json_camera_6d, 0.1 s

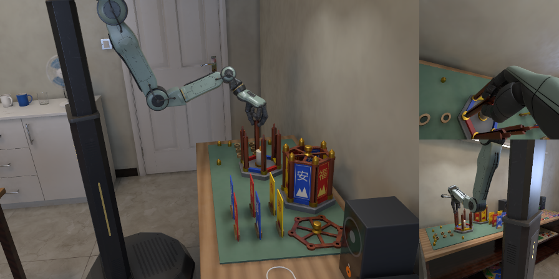R 224 -82 1629, 9 92 37, 88 9 -46, 14, tips 19 37 148, 32 69 150, 8 71 150, -13 52 68. Base. Camera 774, -7 -92 -38
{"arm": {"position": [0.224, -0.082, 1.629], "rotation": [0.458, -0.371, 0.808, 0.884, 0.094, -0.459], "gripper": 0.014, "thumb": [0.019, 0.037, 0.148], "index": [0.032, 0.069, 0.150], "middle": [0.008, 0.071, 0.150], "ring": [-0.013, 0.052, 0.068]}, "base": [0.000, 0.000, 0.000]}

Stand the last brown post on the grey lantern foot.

{"arm": {"position": [0.224, -0.081, 1.629], "rotation": [0.466, -0.370, 0.804, 0.880, 0.097, -0.465], "gripper": 0.000, "thumb": [0.022, 0.058, 0.141], "index": [0.029, 0.057, 0.145], "middle": [0.007, 0.061, 0.144], "ring": [-0.013, 0.052, 0.068]}, "base": [0.000, 0.000, 0.000]}
